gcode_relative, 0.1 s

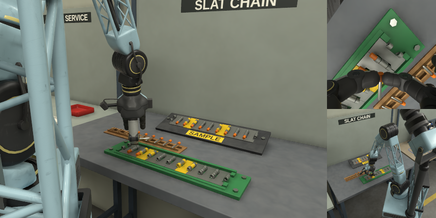R 438 -267 63, 19 -6 -98, 98 -8 20, 2, tips 0 -15 158, 30 96 176, 0 11 160, -30 94 176. Camera -375 -205 394, 95 -19 -26, -19 -98 2

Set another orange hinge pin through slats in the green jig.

G91 G1 X-6.1 Y0.4 Z-0.5 A0.2 B-0.1 C5.1 S0.0
